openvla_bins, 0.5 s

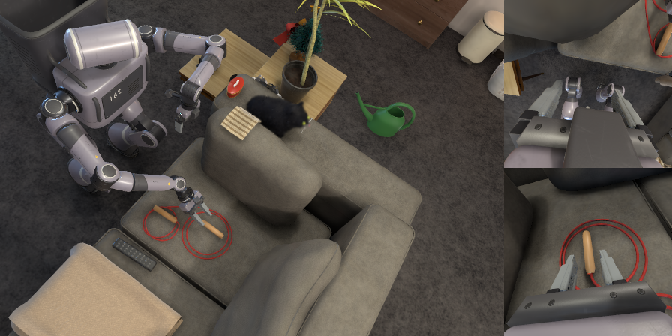R -203 215 1783, 49 73 48, -53 68 -50, 44. L -272 -193 1733, -21 45 87, -55 68 -49, 94. Camera 1754, 21 -45 -87

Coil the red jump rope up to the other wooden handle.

129 150 162 129 130 129 118 128 128 128 128 128 128 255
